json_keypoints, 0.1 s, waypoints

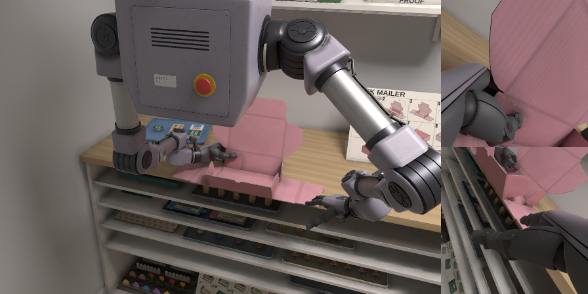R 212 -322 870, 17 15 -97, 73 65 22, 69, tips 78 48 107, 29 132 109, 5 133 118, -18 123 115, -41 106 100. L 457 43 915, 2 -98 -20, -100 -2 0, 2, tips 17 -49 119, 22 -67 125, 5 -65 124, -12 -62 122, -31 -62 110. Base. Camera -786 -328 1593, 85 29 -44, 33 -94 1
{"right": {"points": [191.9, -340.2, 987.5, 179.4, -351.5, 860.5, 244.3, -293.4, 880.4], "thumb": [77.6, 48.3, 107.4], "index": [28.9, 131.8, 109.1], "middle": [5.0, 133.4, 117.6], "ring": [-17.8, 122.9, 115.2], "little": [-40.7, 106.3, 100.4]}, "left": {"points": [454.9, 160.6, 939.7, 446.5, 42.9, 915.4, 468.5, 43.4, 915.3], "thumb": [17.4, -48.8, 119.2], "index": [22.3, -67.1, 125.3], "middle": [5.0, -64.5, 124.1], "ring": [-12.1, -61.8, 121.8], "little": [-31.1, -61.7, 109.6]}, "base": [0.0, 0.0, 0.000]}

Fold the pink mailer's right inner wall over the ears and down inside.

{"right": {"points": [190.8, -340.8, 986.5, 191.7, -338.9, 863.9, 228.3, -305.4, 875.2], "thumb": [58.5, 101.8, 74.9], "index": [30.1, 143.7, 96.7], "middle": [5.0, 151.7, 103.6], "ring": [-20.0, 143.9, 97.8], "little": [-44.3, 121.2, 86.3]}, "left": {"points": [452.4, 159.7, 933.2, 442.8, 42.3, 908.4, 462.8, 42.4, 908.2], "thumb": [16.5, -73.8, 103.2], "index": [20.3, -40.3, 114.7], "middle": [5.0, -55.1, 120.4], "ring": [-12.1, -56.9, 119.9], "little": [-31.3, -61.6, 109.7]}, "base": [-0.7, 0.8, 0.000]}
